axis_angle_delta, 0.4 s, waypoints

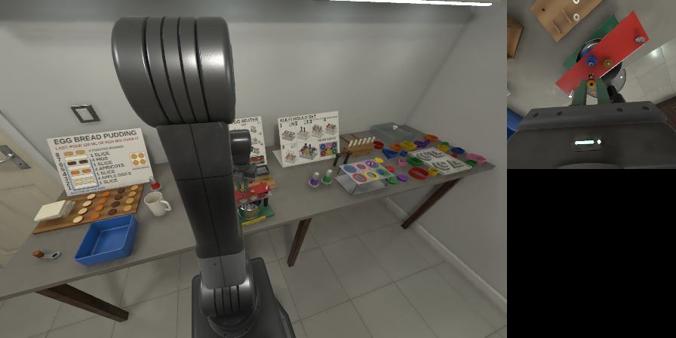R 385 -107 174, 0 0 -100, -50 -87 0, 17. Base. Camera -88 -23 685, 74 -20 -65, -27 -96 0

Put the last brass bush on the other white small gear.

position: 0.0 0.0 -0.7; gripper: 0.0
base: 0.0 0.0 0.0
